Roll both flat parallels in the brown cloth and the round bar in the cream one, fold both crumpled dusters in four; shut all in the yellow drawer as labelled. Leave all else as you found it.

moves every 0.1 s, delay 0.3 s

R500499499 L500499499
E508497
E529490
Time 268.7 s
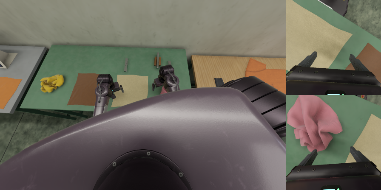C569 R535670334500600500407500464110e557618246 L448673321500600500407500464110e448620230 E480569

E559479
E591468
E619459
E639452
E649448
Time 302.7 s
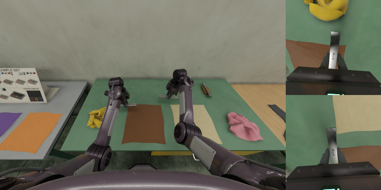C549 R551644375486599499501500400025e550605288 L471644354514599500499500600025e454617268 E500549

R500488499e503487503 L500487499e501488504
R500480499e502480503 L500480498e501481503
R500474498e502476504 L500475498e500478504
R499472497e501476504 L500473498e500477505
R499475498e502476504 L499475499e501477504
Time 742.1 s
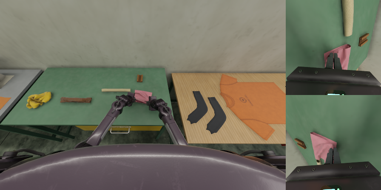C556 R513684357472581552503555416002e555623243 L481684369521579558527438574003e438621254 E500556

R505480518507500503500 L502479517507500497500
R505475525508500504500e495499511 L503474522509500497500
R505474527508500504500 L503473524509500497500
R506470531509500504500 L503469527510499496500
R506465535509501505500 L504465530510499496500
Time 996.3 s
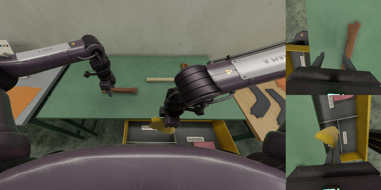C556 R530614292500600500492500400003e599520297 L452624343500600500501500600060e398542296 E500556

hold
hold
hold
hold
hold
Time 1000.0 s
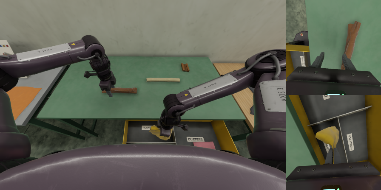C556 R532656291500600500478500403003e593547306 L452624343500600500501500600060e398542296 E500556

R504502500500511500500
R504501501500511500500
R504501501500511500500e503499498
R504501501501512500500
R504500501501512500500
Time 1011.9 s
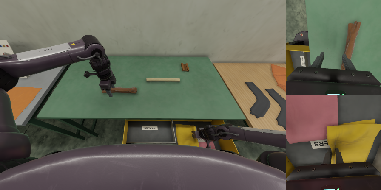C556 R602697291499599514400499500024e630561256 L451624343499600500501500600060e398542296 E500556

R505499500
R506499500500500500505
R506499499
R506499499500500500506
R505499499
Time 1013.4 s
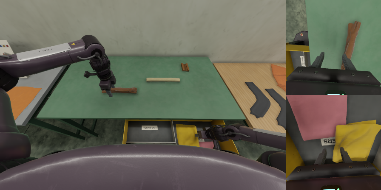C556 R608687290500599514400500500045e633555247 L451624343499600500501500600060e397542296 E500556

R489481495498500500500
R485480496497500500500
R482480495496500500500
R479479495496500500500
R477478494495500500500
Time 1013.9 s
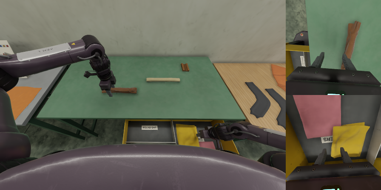C556 R604678288500599511400500500045e633551241 L451624343499600500501500600060e397542296 E500556

R474477494494500500500
R475479494495500500500
R485487496497500500500
hold
R498499499
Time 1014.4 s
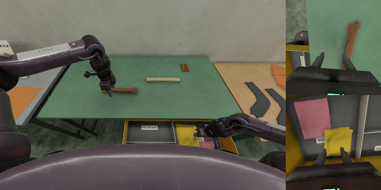C556 R592666285500600502400500500045e633550242 L451624343499600500501500600060e398542296 E500556

hold
R499498499500498500500
R495490499500493500500
R490481499500488500500
R487477500500485499500
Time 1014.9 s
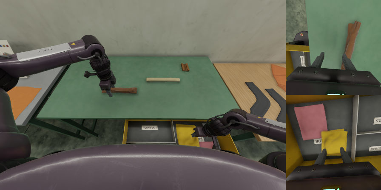C556 R589664285500600500400500500045e633550242 L451624343499600500501500600060e397542296 E500556

R487477501500485499503
R487479500500485500500
R487480500500485500500
R487480501500485500500
R486481501500485500500
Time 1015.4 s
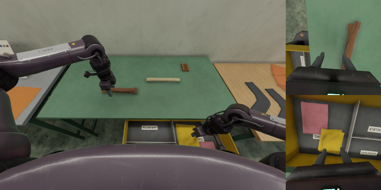C556 R584654285500600500403500475045e633550242 L451624343499600500501500600060e398542296 E500556

R486483502500485500500
R485484502500486500500
R485485502500486500500
R485486502500485500503
R485488504500485500500
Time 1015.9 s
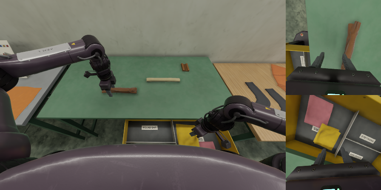C556 R577644286499600500414500448048e633550246 L451624343499600500501500600060e398542296 E500556

R484488505500485500500e494499528
R482488507500484499500e493500532
R482488509500483499500e493500532
R480490510499483500500e491497533
R480489513500483500500e489492534
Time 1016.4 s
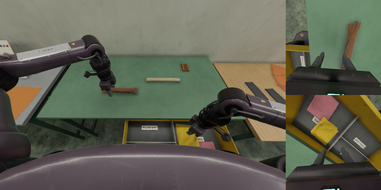C556 R567636289500600501435501424051e631551259 L451624343499600500501500600060e398542296 E500556

R480489514500484500500e487490532
R481490516500484500503e485488531
R482491517500484500500e483486529
R483492518500485500500e484484526
R484493520500487500500e485484523
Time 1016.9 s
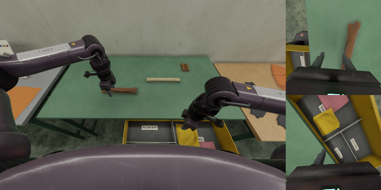C556 R557631297500600500463500407051e624547276 L452624343499600500501500600060e398542296 E500556

R486494521501488501504e483484519
R489496521501490500500e486485516
R491497522501492500500e484484515
R492499525502494500500e483482514 L500499500
R494499530505497500500e486486511 L501500503500500500503e505495503
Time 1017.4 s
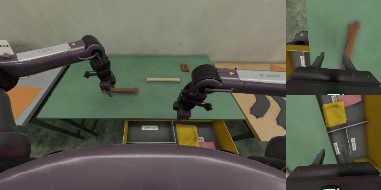C556 R548627309500600500487500401055e615538287 L452624343499600500501500600060e398542296 E500556

R495499535506499500500e487494511 L501501506e507493505
R496500539505499500500e487498512 L501501509e508494506
R496500543505499500500 L502501511e510494507
R497500546505499499500 L502501513e513491508
R496500547505499500500 L503502514e514489508
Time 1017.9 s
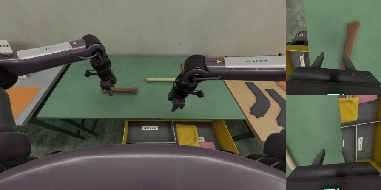C556 R545627324500600506493506400055e608532294 L452624345499600500501500600060e400540297 E500556

R496500547504499500500 L502502514501501500500e515490508
R497500546504499500500 L502502514e516490508
R498500545504499500500 L502503513500500500503e516493508
R499501542504499500500 L502503512e513498507
R498501539504499500500 L502504511501500500500e512502507
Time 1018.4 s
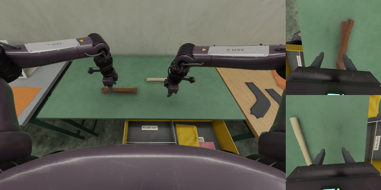C556 R542627353500599515496515401055e598532301 L453626354499600500502500600063e407534301 E500556

R499502536 L501505509
R499505533503499500500 L500507508
R499508530503498500500 L501509507
R499510529502498500500 L501510507
R499512528502499500500 L501512506
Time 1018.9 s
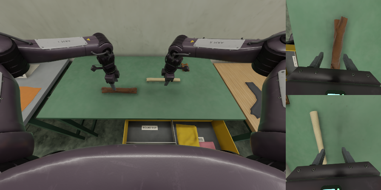C556 R542629374500598519497519402055e587535308 L454628360499600500502500600066e412534304 E500556

R500513525502499500500 L501512506
R500508514 L500507503
hold
hold
hold
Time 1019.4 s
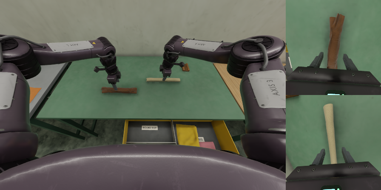C556 R541635389500598522500522402055e576541312 L454635364500600500502500600066e416538306 E500556

hold
hold
R501500499
R502500498 L499499499
hold
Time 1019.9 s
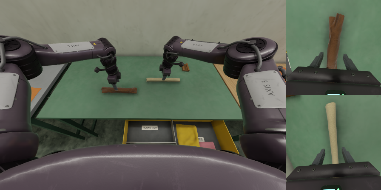C556 R541635389499597523500523403055e576541312 L454635364500600500502500600066e415538306 E500556

L500499499
hold
hold
R500504499 L500504498
R500509500499500500497 L500509498
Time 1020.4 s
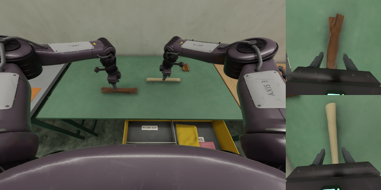C556 R542636389499597523500523403055e576541312 L454635364500600500502500600066e416538306 E500556

R500510500498500500500 L500511499
R500509500 L500511499
R500510500499500500500 L500511498
R501510500499500500500 L500511498
R501510500498500500500 L500511499
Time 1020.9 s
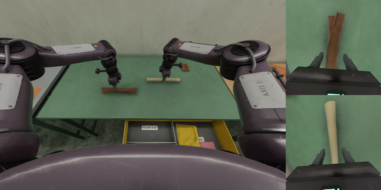C556 R541640390499598521500521402052e573544312 L454640364500600500502500600066e416540306 E500556

R500510500498500500497 L500511499
R500510500 L500510499
R500510499499500499500 L500511498500501500500
R501510500 L501510498
R500509499499500500500 L501509499
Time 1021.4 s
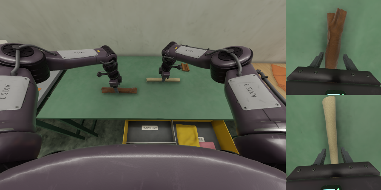C556 R541646391499598517500517402049e568549313 L454646364500600500502500600066e417544307 E500556

R501505499 L500506499
hold
hold
hold
hold
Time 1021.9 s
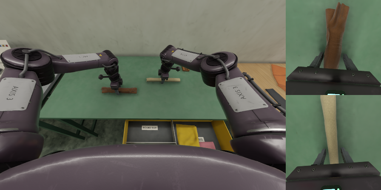C556 R541650392500599516500516401049e564553314 L454651364500600500503500600066e418547308 E500556

R501500497500500500495 L500499499500500500495
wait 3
R501500498
hold
R501500498500500500497 L500499499500500500495
hold
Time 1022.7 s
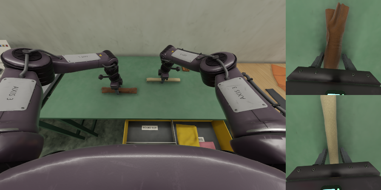C556 R541650392500599515500515401045e564553314 L454651364500600500503500600061e418547308 E500556

hold
hold
R501500497501500500496 L501500499500500500495
hold
hold
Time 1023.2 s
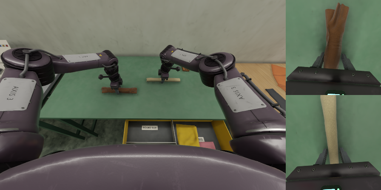C556 R541650392500599515500515401042e563553314 L454650364500600500503500600056e418547308 E500556

hold
R501500497500500500497 L500499498500500500494
hold
hold
hold
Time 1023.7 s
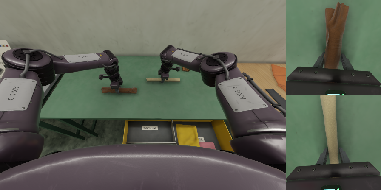C556 R541650392500599516501516401034e564553314 L454651364500600500503500600045e418547308 E500556

R500500498500500500496 L501499499500500500494
hold
hold
hold
R501500497500500500496 L500500499500500500495
hold
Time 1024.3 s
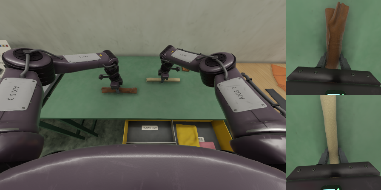C556 R541650392500599515501515401031e563553314 L454651365500600500503500600039e419547308 E500556

hold
hold
R500500498500500500494 L500499499501500500494
hold
hold
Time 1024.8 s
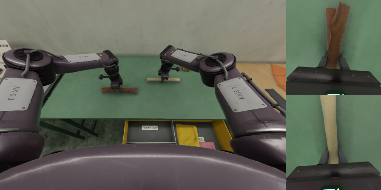C556 R541650392500599515500515401028e564553314 L454651365500600500503500600029e419547308 E500556

hold
R501500497501500500490 L500499498500500500494
hold
hold
hold
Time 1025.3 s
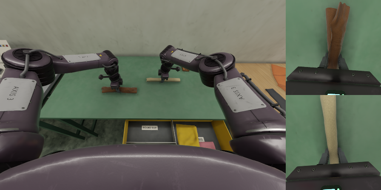C556 R541650392500599516500516401028e564553314 L454651365500600500502500600028e418547308 E500556

L500499498500500500490
L500499498500500500490
L500499498500500500490
hold
hold
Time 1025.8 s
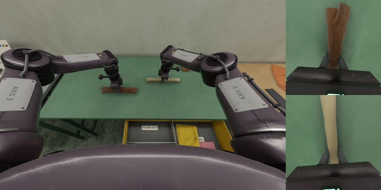C556 R541650392500599516500516401028e564553314 L454651364500600501502499600027e418547307 E500556

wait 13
R500498497 L500497498
R500496497 L500495498
R501494497 L500493499
R501492497 L500491499
R501490496 L501490498
R500490496 L501491498
R501491497 L501492498e506495502
R501490497e494498501 L500490498
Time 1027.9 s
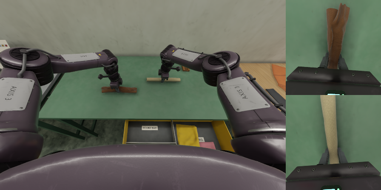C556 R541649391500599516500516401028e566551313 L454649364500600500502500600027e417545306 E500556

R501490496e494497502 L501489499
R501491496e494498502 L500491498
Re494502502
hold
hold
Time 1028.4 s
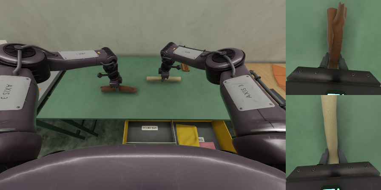C556 R541647391500599516500516401028e567550313 L454647364500600500502500600027e417543306 E500556

hold
hold
hold
R501496496
R501495495 L501496497
hold
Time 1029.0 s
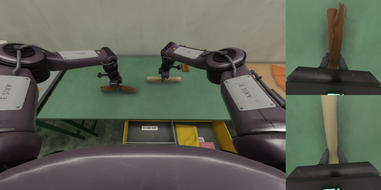C556 R541646391500599516501516401028e567549313 L454646364500600500502500600027e417543306 E500556

R501497496
hold
hold
hold
hold
hold
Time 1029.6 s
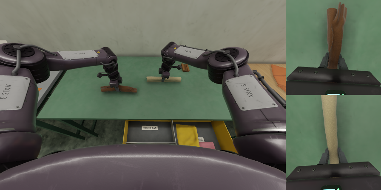C556 R542646390500599516500516401028e568549313 L454646364500600500502500600027e417543306 E500556

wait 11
R501493495 L501493496
R501489493 L501490495
R501487493 L502489495
R501489492 L502489495
R500489493 L502489495
R501489493 L501490495
R501488493 L501490495
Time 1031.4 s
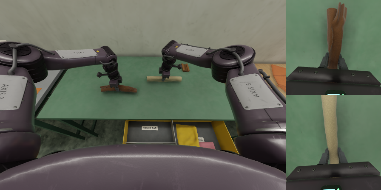C556 R541642389500599516500516401028e571546312 L455643362500600500503500600027e416541306 E500556

R500488493 L502489495
R500488493 L502489495500500500500
R501490493 L502490495
R501493495
hold
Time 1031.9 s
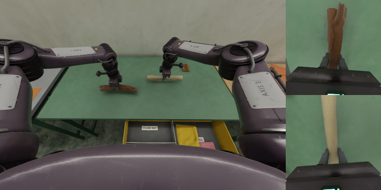C556 R541637386500599516500516401028e575542312 L456639361500600500502500600027e415539305 E500556

hold
hold
hold
hold
R500497498
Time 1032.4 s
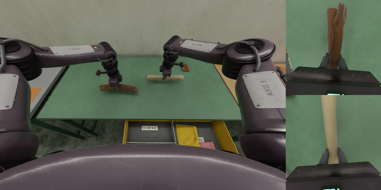C556 R542636385500599516500516401028e576542311 L456638360500600500502500600027e414539305 E500556

L500496498
hold
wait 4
B498500500
B496499500
B495498500
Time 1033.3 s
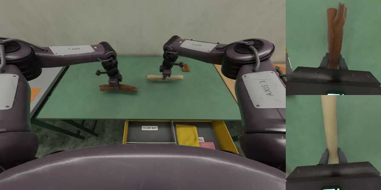C556 R541636386500599516500516401028e575542311 L456638360500600500502500600027e414539305 E500556

B494498500
B492498500
B491498499
B491498499
B491498500
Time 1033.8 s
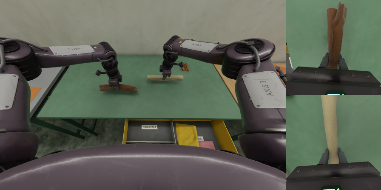C556 R541636386500599516500516401028e575542311 L456638360500600500502500600027e414539304 E500556

B491498500
B490498500
B490498500
B491498500
B493498500
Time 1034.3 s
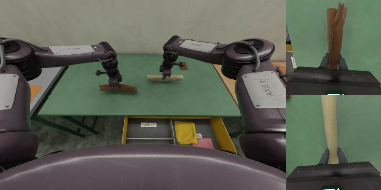C556 R541636386500599516500516401028e575542311 L456638360500600500502500600027e414539305 E500556

B494498500
B495498500
B496499500
B497499500
hold
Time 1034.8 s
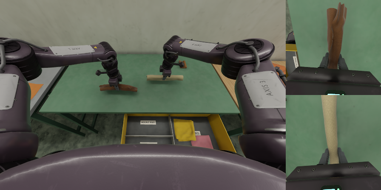C556 R541636386500599516500516401028e575542311 L456638361500600500502500600027e415539305 E500556

B499500500
B498500500
B496499499
B495499500
B494499500
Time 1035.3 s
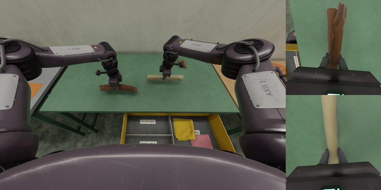C556 R541636386500599516500516401028e575542311 L456638360500600500502500600027e414539305 E500556

B492498500
B491497500
B491497500
B491498499
B490498499
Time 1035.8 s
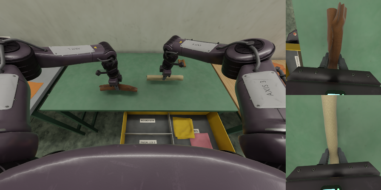C556 R541636386500599516500516401028e576542311 L456638360500600500502500600027e414539305 E500556

B490498500
R500496497 B491498500
B492498500
B492498500
B493498500
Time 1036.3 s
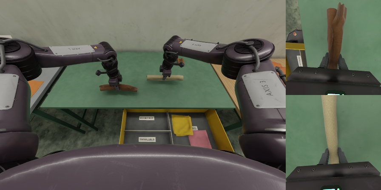C556 R541636386500599516501516401028e575542312 L456638360500600500502500600027e414539305 E500556

B495499500
B497499500
B498499500
hold
B499500500
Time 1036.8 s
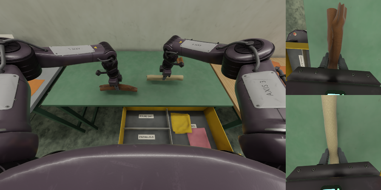C556 R541636386500599516500516401028e575542312 L456638361500600500502500600027e414539305 E500556

B497500500
B496499500
B495498500
B493498499
B492498499
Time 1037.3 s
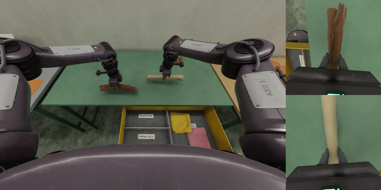C556 R541636385500599516500516401028e576542311 L456638360500600500502500600027e414539304 E500556

B491498500
B491498500
B491498500
B490498500
B490498500
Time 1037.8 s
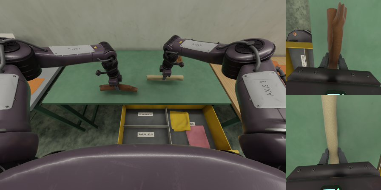C556 R541636386500599516500516401028e575542311 L456638360500600500502500600027e414539304 E500556

B491498500
B492498500
B493498499
B494498499
B495498500
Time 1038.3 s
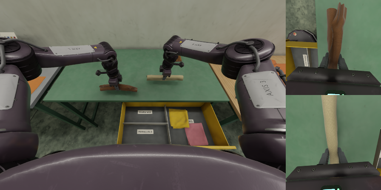C556 R541636386500599516500516401028e575542312 L456638360500600500502500600027e414539305 E500556

B496499500
hold
hold
B498500500
B496499500
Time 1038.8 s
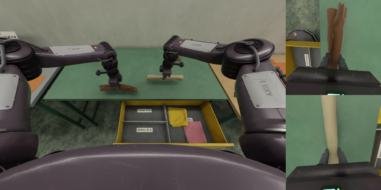C556 R541636386500599516500516401028e575542312 L456638360500600500502500600027e414539305 E500556

B494498500
B493498500
B492498500
B491498500
B491498500
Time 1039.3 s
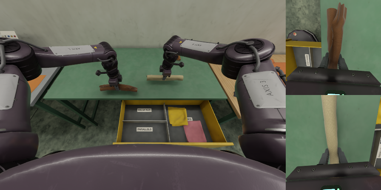C556 R541636385500599516500516401028e576542311 L456638360500600500502500600027e414539304 E500556

B491498500
B492498500
B493498500
B495498500
hold
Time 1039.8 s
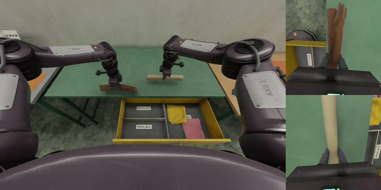C556 R541636386500599516500516401028e575542311 L456638360500600500502500600027e414539305 E500556

hold
hold
hold
hold
hold
